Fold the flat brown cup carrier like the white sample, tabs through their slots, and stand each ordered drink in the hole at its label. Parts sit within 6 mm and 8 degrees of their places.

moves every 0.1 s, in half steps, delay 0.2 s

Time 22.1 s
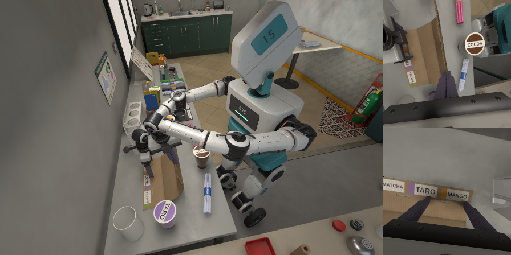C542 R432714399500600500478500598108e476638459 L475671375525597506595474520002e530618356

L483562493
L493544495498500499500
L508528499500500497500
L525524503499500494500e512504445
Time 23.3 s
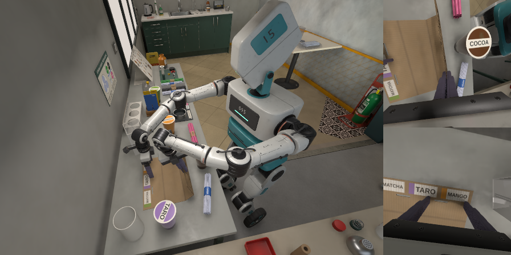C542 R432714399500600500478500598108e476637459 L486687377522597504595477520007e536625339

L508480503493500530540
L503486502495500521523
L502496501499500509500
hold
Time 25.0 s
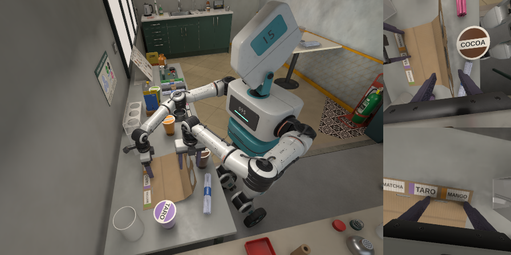C542 R432714399500600500478500598108e476638459 L491679378486599497597514521065e548617323

L524472505495500528495
L523472506494500525500
L525476506495500524500
L543498509496500519500e522484486
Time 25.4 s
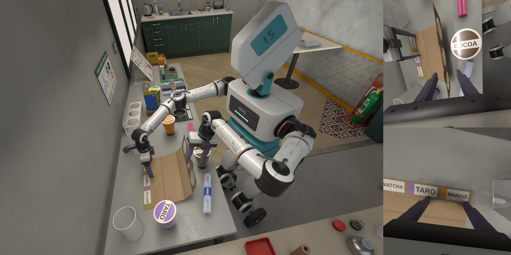C542 R432714399500600500478500598108e476638459 L497673380465593493591536519060e555613318

L556520511496500512493e514492490
L525544506499500504500e498512499
L484558496500500500497
L454552489
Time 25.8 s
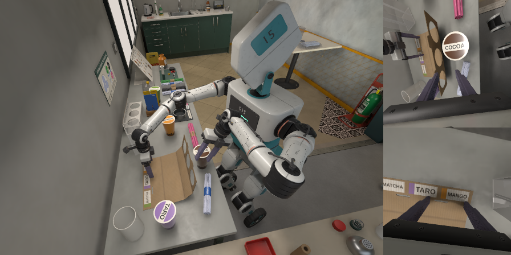C542 R432714399500600500478500598108e476638459 L506676382454588491587547518053e558612316

L438536487
L432518485500500500500
L430508484
L427510485499500502500
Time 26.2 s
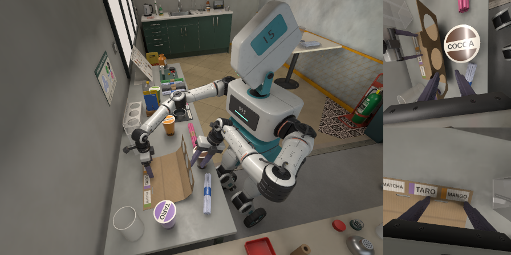C542 R432714399500600500478500598108e476637459 L495683379455589491587546518050e555618317

L427516485
L432526485500500503500
L436534486502500501500
L445538488503500490500
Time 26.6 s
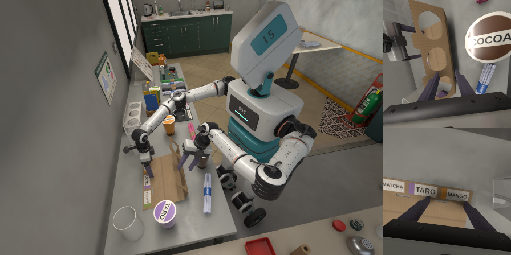C542 R432714399500600500478500598108e476637459 L478687376454588490586547518050e551621320

L455538490505500479500e474508526
L469532492505500472500e469508532
L480524493505498469500e471510533
L488522496506498467500e472510536
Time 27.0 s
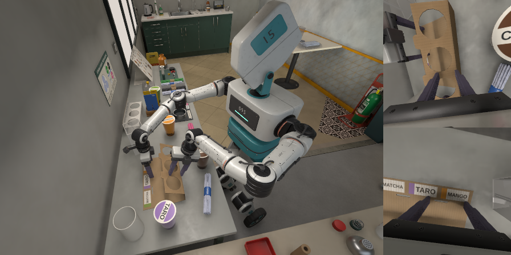C542 R432714399500600500478500598108e476637459 L471693374466594493592535519050e545624325

L492518497506500467500
L494514498505500472500
L496512499504500481500
L498508499503500490500
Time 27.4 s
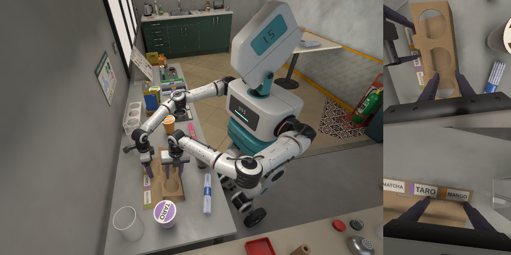C542 R432714399500600500478500598108e476637459 L469696374489599498597512520051e539627334

L498506499
hold
hold
L498512499500498497500
L498520499501498496500
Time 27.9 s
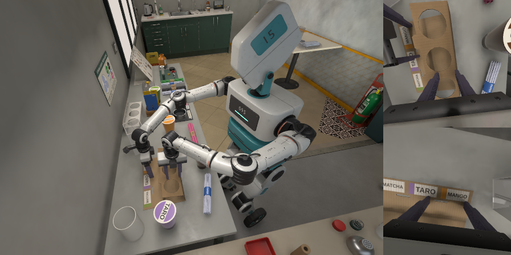C542 R432714399500600500478500598108e476638459 L469696374493600499598507520051e538627336

L498524499500500493500
L498524499501500491500
L503518500
R497524500 L507516500
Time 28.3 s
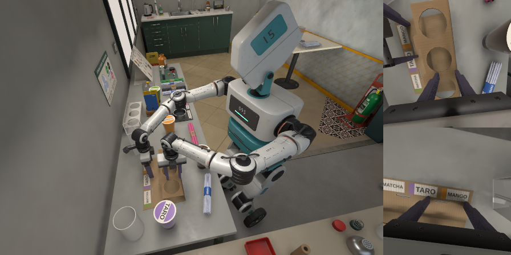C542 R432714399500600500478500598108e476638459 L469699374496600499598504520050e536629338

R492508501 L509518501
R483488500500500500500 L507518500
R467466498499502504500 L504518501
R460452491496502509500
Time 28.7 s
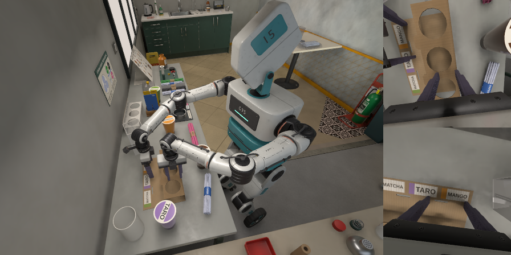C542 R432714399500600500478500598111e476637458 L471699374498600500598502520050e537629337

R445464488496500516500
R433484487495500524500
R445510488495500524500
R463528490497500518500
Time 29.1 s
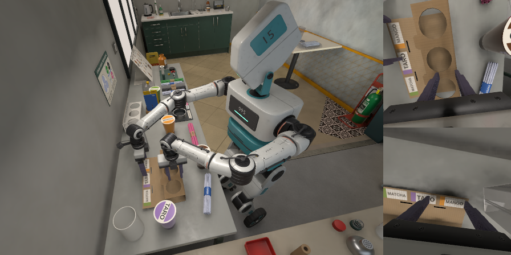C542 R421706398491600498479500598111e477634455 L471699374499600500598501520050e537629337

R484538496497500510500
R500534500
R512522504501500498500
R519508504501500496500
